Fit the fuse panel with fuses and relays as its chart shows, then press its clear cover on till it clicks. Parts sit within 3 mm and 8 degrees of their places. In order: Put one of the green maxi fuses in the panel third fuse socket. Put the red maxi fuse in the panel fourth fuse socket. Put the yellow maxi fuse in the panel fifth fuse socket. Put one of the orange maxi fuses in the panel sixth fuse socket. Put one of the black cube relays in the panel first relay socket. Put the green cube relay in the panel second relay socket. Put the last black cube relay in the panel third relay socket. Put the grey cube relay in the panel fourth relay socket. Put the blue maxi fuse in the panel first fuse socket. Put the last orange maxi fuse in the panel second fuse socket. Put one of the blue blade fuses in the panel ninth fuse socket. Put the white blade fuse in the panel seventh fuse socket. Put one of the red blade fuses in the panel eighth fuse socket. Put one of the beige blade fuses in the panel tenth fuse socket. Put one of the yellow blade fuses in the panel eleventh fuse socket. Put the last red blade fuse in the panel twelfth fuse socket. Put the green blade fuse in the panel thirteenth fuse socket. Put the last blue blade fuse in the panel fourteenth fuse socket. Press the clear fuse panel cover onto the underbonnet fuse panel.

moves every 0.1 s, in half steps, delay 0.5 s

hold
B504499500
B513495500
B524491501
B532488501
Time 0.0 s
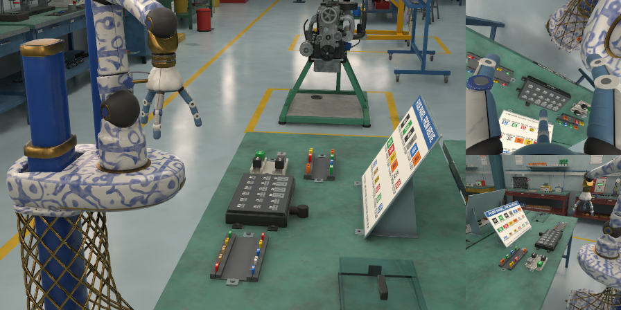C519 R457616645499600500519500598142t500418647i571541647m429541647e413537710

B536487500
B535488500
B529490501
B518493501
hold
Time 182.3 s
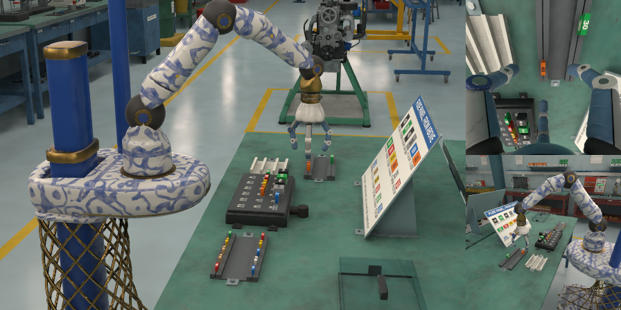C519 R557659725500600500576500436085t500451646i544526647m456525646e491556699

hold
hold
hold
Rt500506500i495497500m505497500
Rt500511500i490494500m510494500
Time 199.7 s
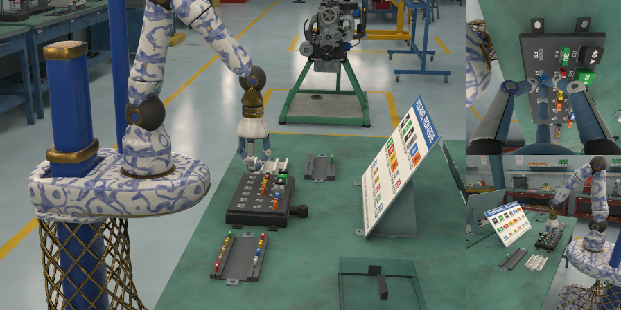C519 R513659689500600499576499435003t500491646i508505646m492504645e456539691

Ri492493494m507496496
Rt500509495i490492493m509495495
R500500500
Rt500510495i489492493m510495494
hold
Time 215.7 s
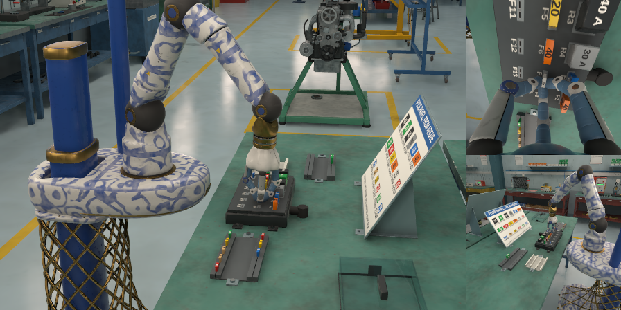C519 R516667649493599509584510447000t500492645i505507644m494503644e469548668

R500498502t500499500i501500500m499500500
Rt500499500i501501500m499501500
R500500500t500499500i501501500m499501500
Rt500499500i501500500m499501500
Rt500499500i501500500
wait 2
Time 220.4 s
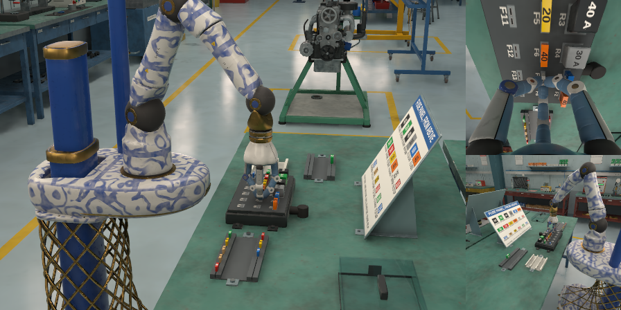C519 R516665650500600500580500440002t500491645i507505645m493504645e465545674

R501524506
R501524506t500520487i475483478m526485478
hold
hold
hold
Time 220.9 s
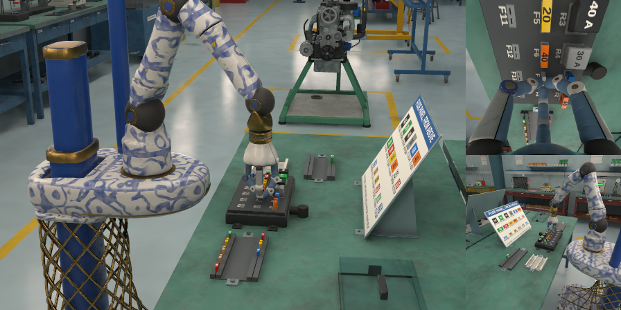C519 R516666650501600500580499439000t500493643i506506644m493504644e466545674

hold
R499522506
R498524508
R500526508
hold
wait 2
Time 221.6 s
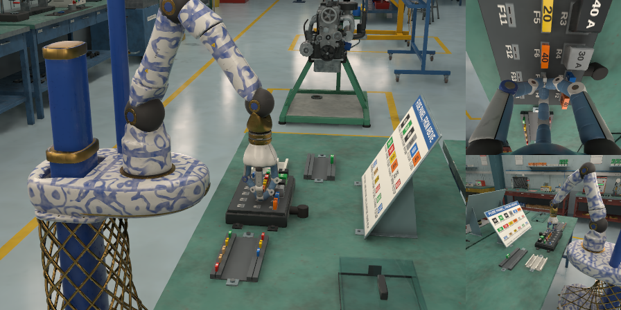C519 R516667650501600500580499440000t500494642i505507644m494505643e466545674

hold
R500510508t500514492i481485485m520488485
R500500508t500505497i493494496m507496496
R500498508t500500499i500501500m500501500
R501496506t500499499i501501499m500501500
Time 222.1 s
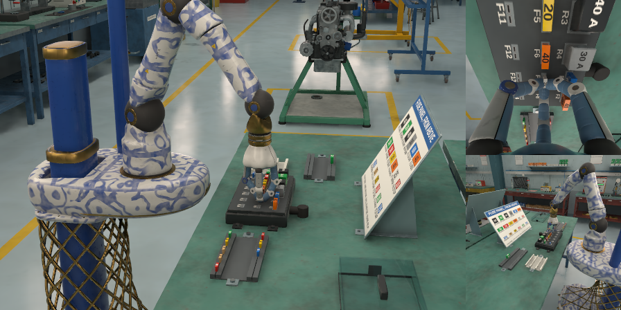C519 R516668650501600500580499440000t500494642i504508643m493505643e466545673

R501488504t500499499i501500499m500500499
R502478500m501499499
R500470480i501499500
R499472457
R500484428500502500500t500496503i505500502m498501501
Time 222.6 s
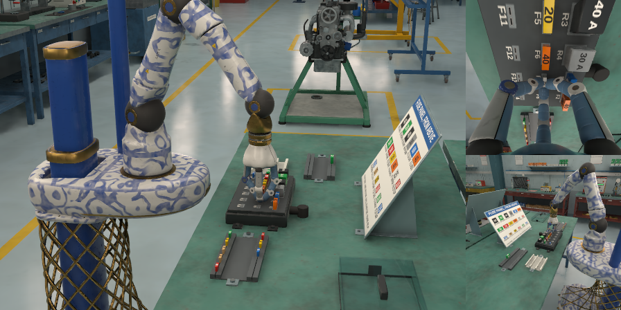C519 R516667651500600500580500440004t500492643i505510644m491507645e466545674

R500496410500504500500t500492504i507498502m495501502
R499504402500504500500t500496502i502496500m500499500e510522447
R498506401t500497502i504499502m498501502
R498510401498504500500
R498512407
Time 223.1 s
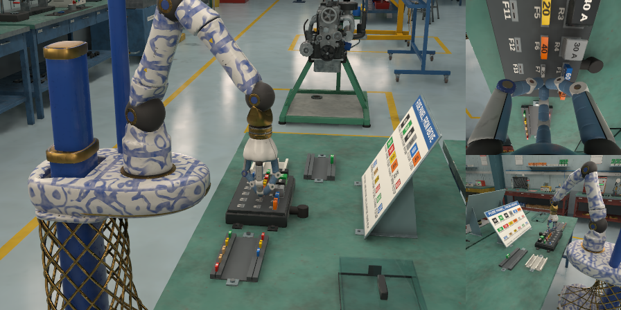C519 R516661645500600500580500439005t500491642i506509644m491507644e464544673

R499516420498502500500i501501500m499500500
R499516438498502500500
R500518463498502500500
R500520482
R501516494
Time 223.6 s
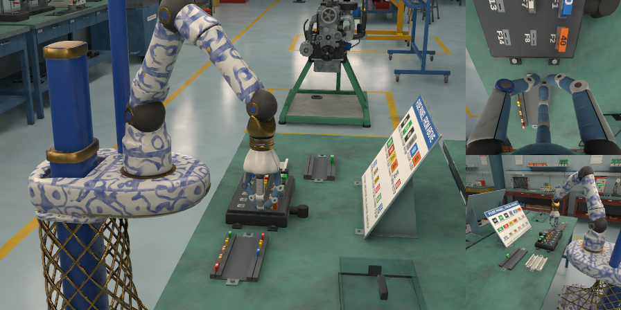C519 R516662619500600501577500437014t500485646i513507647m487508647e467551659

R500508498
R500504502
hold
R500502500
hold
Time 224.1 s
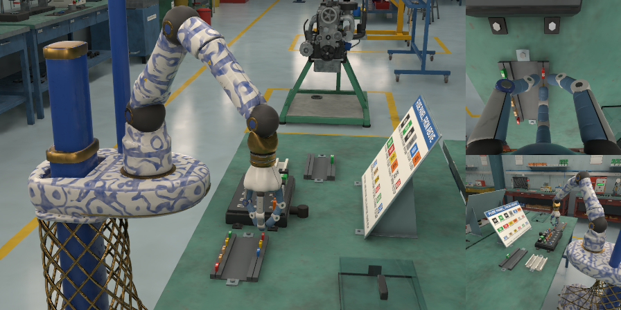C519 R516667607500600501577500436015t500485647i514508646m487508646e470556652

hold
hold
R500508500
R498518500
R498522500
R500518500
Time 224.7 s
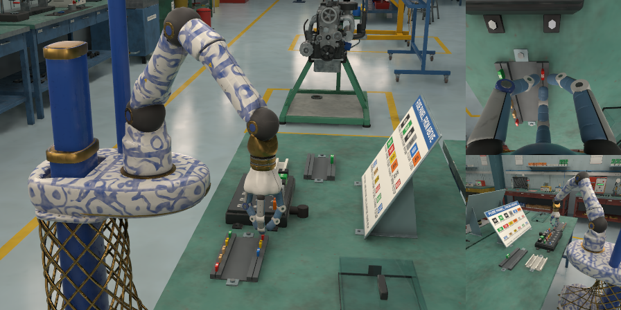C519 R516668607500600500577500436015t500485647i514508646m487508646e470557652

R500512500
R500508500t500502500i498499500m502499500
Rt500503499i496498499m503498499
R498500498t500501500i499499500m501499500
Rt500503499i497498499m503498499
R500500498t500506498i494496497m507496497
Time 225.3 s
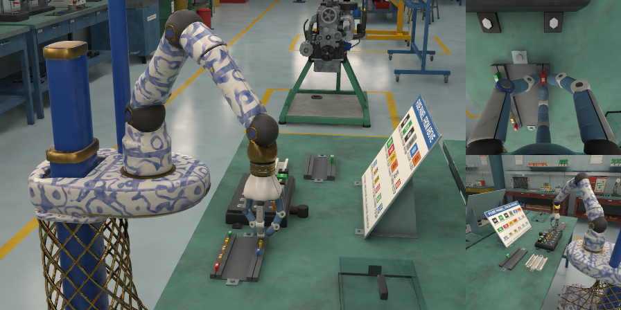C519 R516672607500600500577500436015t500485647i514508646m487508646e471558650

Rt500503501i498499501m502499501
Rt500502499i497498499m502499499
Rt500505497i492495496m507496496
Rt500508494i489493492m511494492
R500498500m510495494
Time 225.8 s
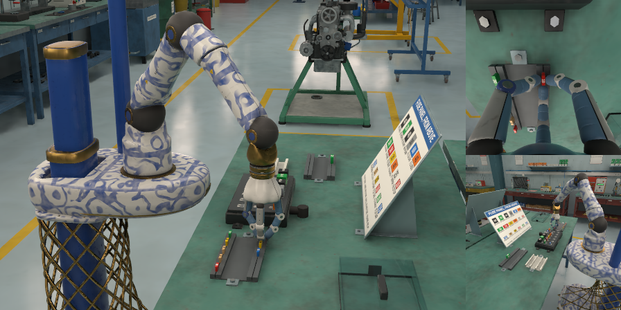C519 R516673606500600500577500436008t500488646i510506646m490506646e471559650

R500492500t500509496i489493493m510494494
R500484502m509495495
R498474518
R498468538
R498464563
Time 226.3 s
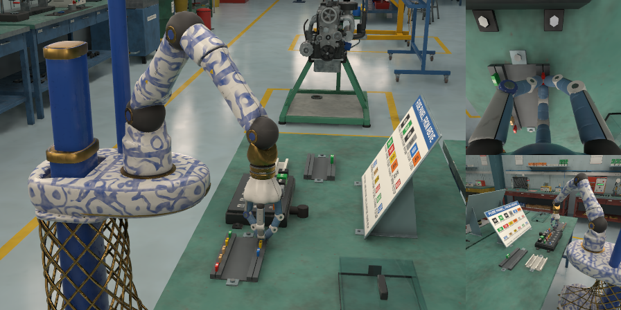C519 R516673606500600500577500436002t500490645i508505645m493504644e471559650

R498466582
R497468596
R498470600
R499478588
R499488569
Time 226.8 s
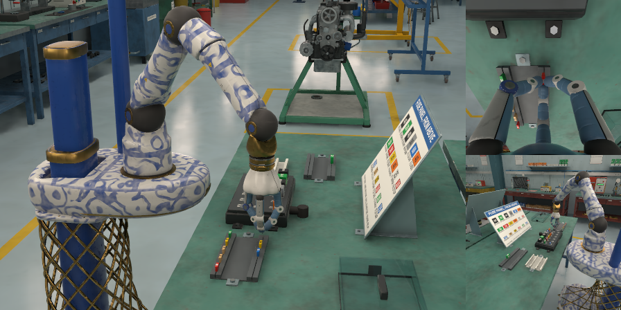C519 R515667612500600500577500436002t500491645i508505645m493504645e468553657

R498502545
R499512522
R500514508
R500510502
R500506500
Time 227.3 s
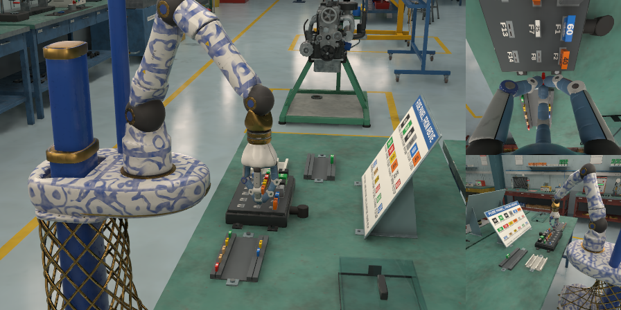C519 R515660636501600499577499436002t500491645i508505645m493504645e463545672

hold
hold
hold
hold
R499506496
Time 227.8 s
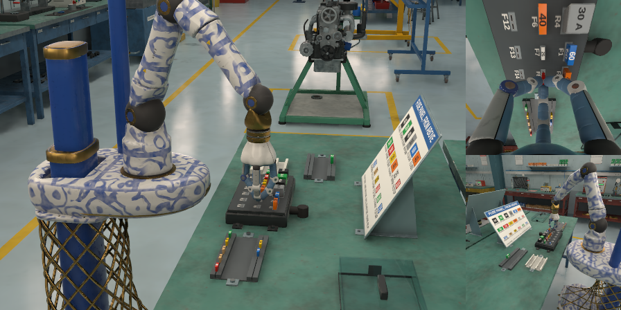C519 R515662640500600500577500436002t500491645i508505645m493504645e464545672

R499512494
R499514494
R499512496
R500508498i490492493
R500508500
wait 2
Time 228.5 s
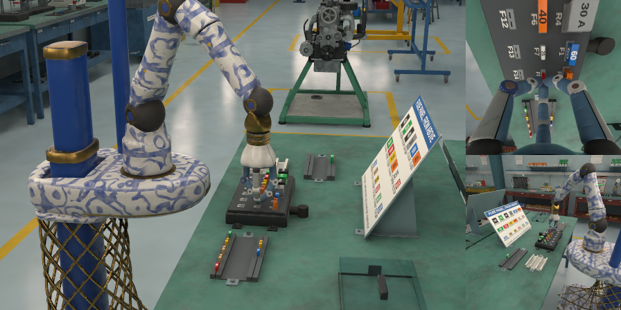C519 R515664639500600500577500436002t500491645i508505645m493504644e465546670

hold
R501512504t500515491i482487487m516490489
R501518506t500522485i474483477m525485479
R501524504t500522485i474482477m526485479
R501528504i473483478m526485478
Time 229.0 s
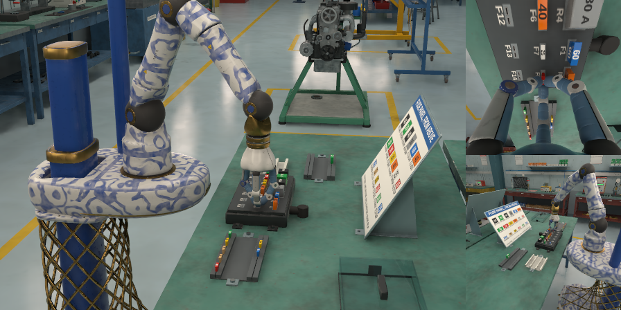C519 R514665639500600500577500436002t500491645i508505645m493504644e466546670

Rt500520487
R501518504i474483478
hold
hold
R501508504t500510495i486491491m514491491
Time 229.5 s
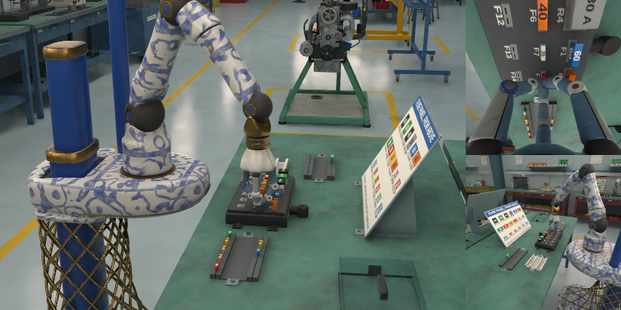C519 R514667639500600500577500436000t500493644i507505644m494504644e467547669

R501502504t500499500i499500500m501500500
R501500504i501500500m499500500
R501498504t500499499i501500499m499501499
R502488502t500499499i501500499m499501499
R500476500i501500500
R493468484i501500500
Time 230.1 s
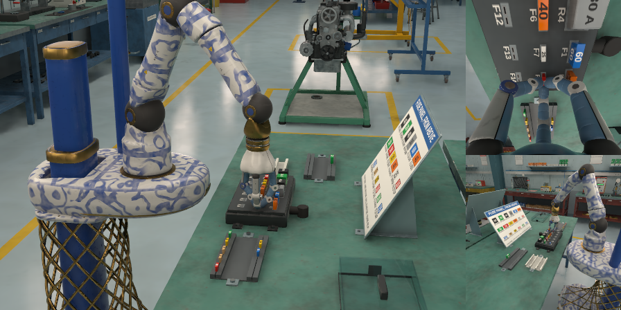C519 R514667639500600500577500436001t500492644i507506644m493505644e466546670

R484468464t500498501i502501501m498501501
R473478437t500496502i504501502m496502502
R465490416t500494503i505501502m495502502
R461500409t500499501i499498500m501499500e489512457
R459506409t500499501i501500501m499500501
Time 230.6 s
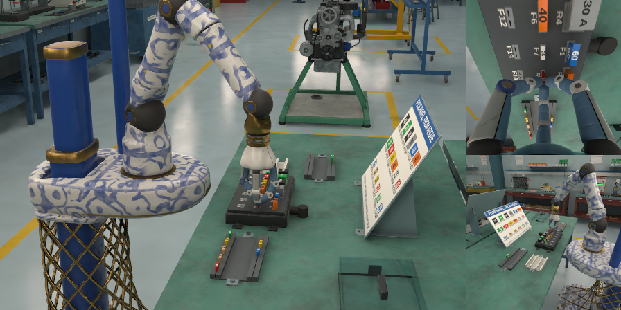C519 R514663638500600500577500436005t500490643i509507644m491506644e464545671

R459508409t500502499i497498499m502498499
R461510409t500499501i502501501m498501501
R461512409
R462514414i502501501m498501501
R467516427
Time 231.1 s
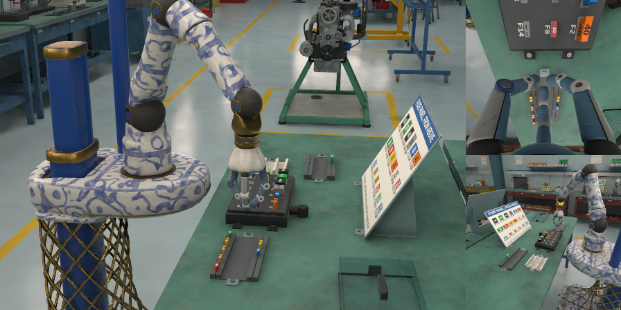C519 R505660617500600501577500436012t500486646i512507646m489507645e461547663

R476516443
R485518466
R493518484
R497514495
R498510500
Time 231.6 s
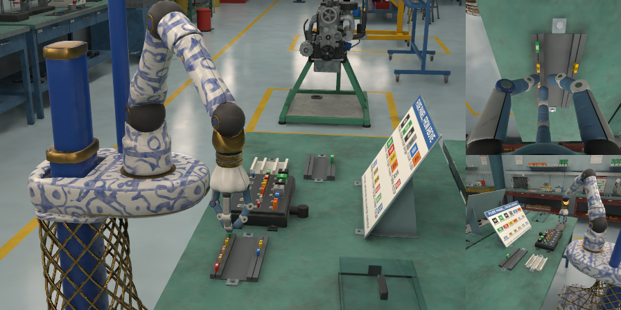C519 R495664595500600501577501436014t500485647i513508647m487508646e460554650

R500506500
hold
hold
hold
hold
